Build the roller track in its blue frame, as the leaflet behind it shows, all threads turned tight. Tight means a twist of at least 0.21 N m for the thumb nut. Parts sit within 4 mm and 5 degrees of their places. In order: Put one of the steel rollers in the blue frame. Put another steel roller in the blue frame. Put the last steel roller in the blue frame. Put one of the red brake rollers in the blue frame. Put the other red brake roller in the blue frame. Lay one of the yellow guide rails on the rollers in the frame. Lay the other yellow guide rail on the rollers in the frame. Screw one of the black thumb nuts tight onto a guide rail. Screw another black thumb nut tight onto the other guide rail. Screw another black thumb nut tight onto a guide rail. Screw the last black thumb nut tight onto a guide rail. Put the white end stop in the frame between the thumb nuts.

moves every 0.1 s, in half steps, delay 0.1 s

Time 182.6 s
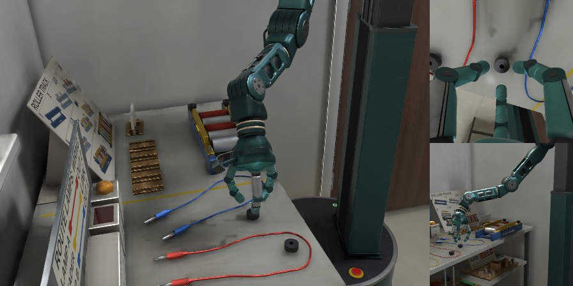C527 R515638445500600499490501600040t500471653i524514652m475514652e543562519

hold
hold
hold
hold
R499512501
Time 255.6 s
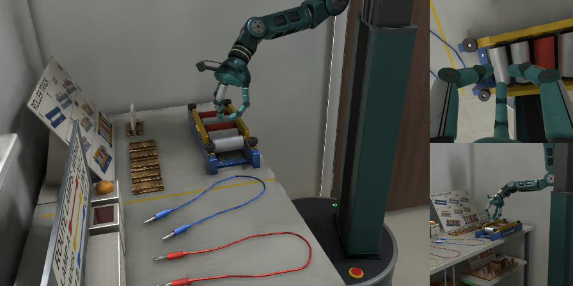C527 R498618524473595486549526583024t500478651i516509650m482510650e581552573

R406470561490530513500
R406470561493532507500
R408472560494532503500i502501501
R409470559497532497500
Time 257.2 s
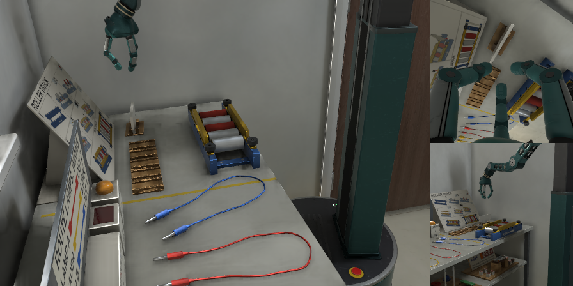C527 R426594572500600500599500515033t500475653i521512652m479512652e508527571

R501500499
hold
R499510499e501510499
R500522500e500522500
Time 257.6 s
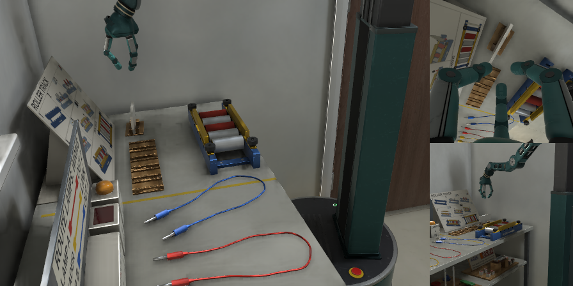C527 R426594572500600500599500515033t500475653i521512652m479512652e509528571

R500534500e500534500
R500546500e500540500
R500554500e499542501
R500550500e500542500
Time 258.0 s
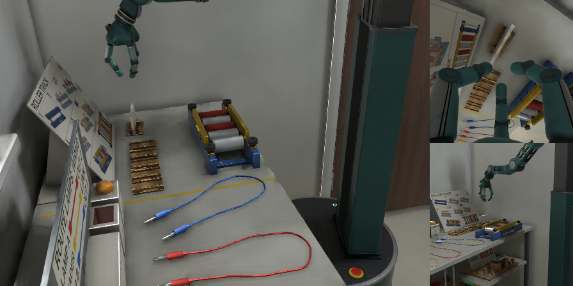C527 R426603572500600500599500515033t500475653i521512652m479512652e508536571

R500542500e500542500
R500540500e500542500
R500540500e500542500
R500542500e500542500
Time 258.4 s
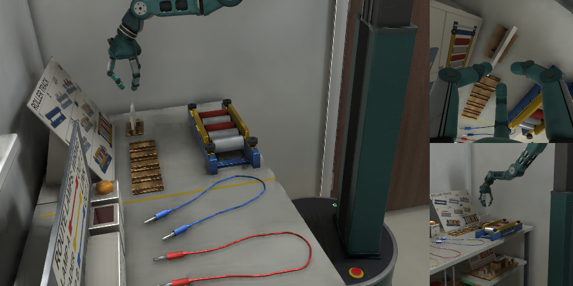C527 R426612572500600500599500515033t500475653i521512652m479512652e508542571

R500540500e500542500
R500540500e500542500
R500536500e501544501
R500528500e503544500
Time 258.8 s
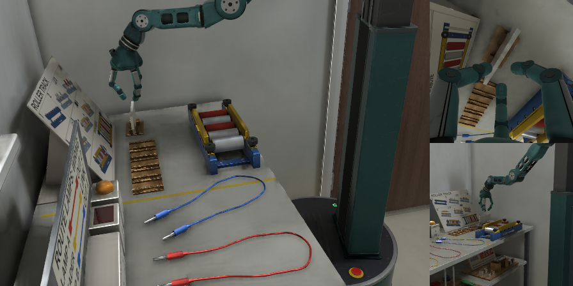C527 R426621572500600500599500515033t500475653i521512652m479512652e508552571

Re503526500
hold
R500500500
hold
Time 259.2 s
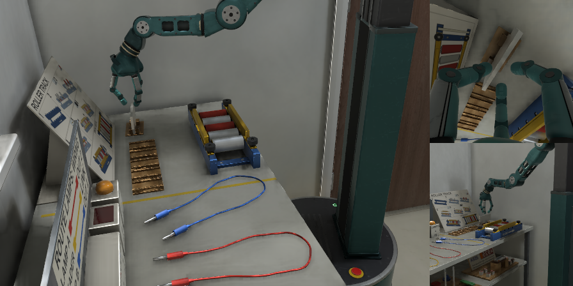C527 R426624572500600500599500515033t500475653i521512652m479512652e509557571

hold
R500510500
R500520500
R501526501
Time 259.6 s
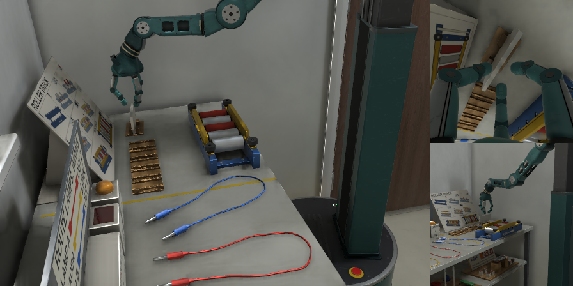C527 R426625572500600500599500515033t500475653i521512652m479512652e509557571

R500526500
R500526500
R499524499
R499524499
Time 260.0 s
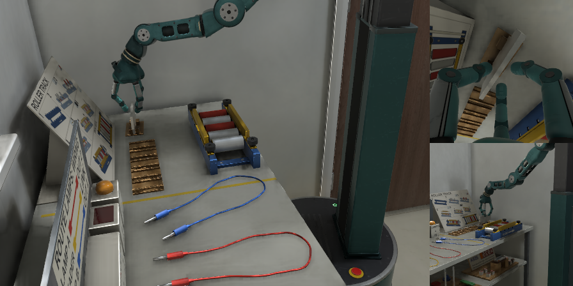C527 R426631572500600500599500515033t500475653i521512652m479512652e506555571

R500522500
R500514500500500500500
hold
hold
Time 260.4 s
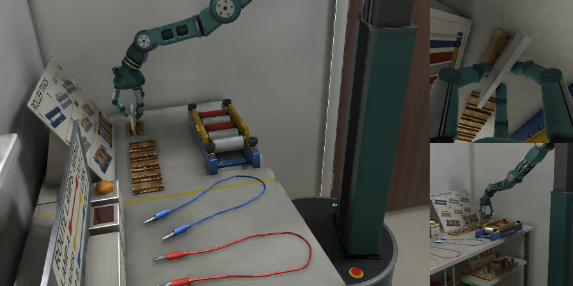C527 R426635572500600500599500515033t500475653i521512652m479512652e504553571

Rt500503500i498499500m502499500
Rt500505500i496498500m507496500
Rt500505500i496497500m504498500
Rt500505500i496497500m504497500
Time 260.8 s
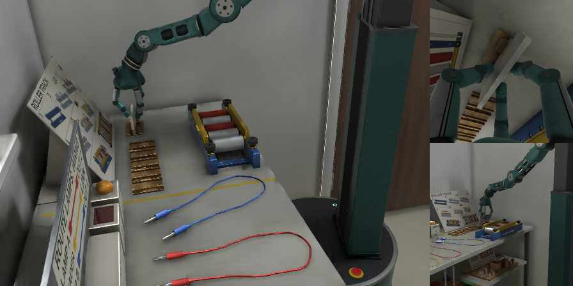C527 R426635572500600500599500515026t500479653i519511653m482510653e504553571

Rt500505500i496497500m504498500
Rt500502500i498499500m502499500
Rt500506498i493496497m507496497
Rt500501500i498499500m502499500
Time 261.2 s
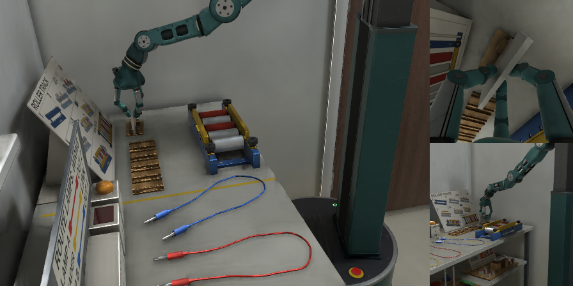C527 R426635572500600500599500515017t500484653i515509653m486508652e504553571

Rt500503498i496498498m504498498
Rt500507497i494496497m507496497
Rt500508496i492495495m508495495
Ri494496497
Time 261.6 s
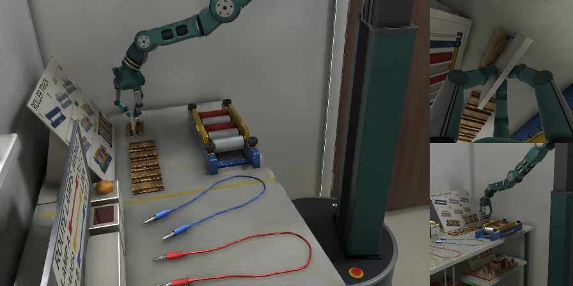C527 R426635572500600500599500515009t500485652i510506650m490506651e504553571

Rt500507497i496497498m505497497
Rm503497498
R500498500i497498498
R500492500i498498499m503497499e500492500
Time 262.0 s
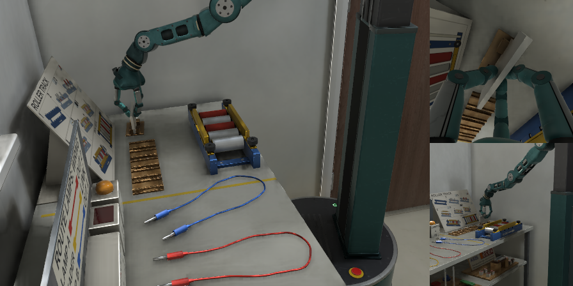C527 R426635572500600500599500515008t500485652i510506650m490506650e504553571

R501478501i498498499m502497499e500478500
R500464500i498497499m502497499e500464500
R500452500t500506497i499497499m502497499e503464500
R501446499i499498499m501497499e508468500
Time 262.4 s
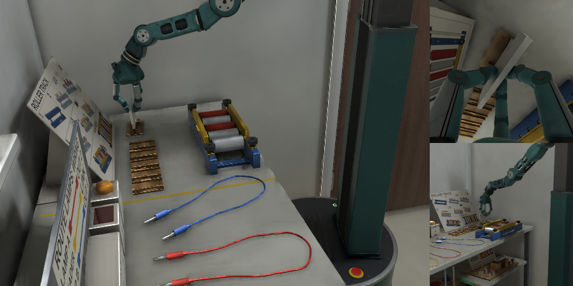C527 R426628572500600500599500515009t500485652i510506651m490506651e505547571

R503448500t500505498i500498500m500497499e506466500
R501456501i500498500m500497499e500456500
R499458501i501498500m500497500e497454500
R500458500i501498500m500497500e497456500
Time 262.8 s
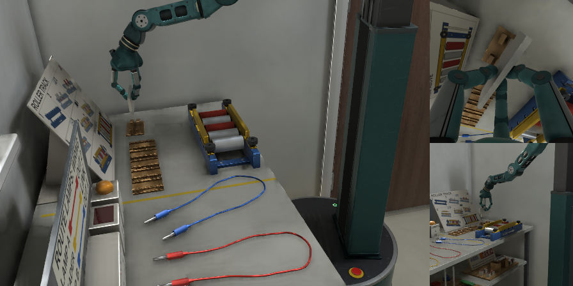C527 R426619572500600500599500515009t500485652i511506651m490506651e506541571

R500456500i501498500m499497500e500456500
R500456500t500504498i502498500m498498500e500456500
R500456500i502499500m498498500e500456500
R500462500i502499500m498499500e494452500
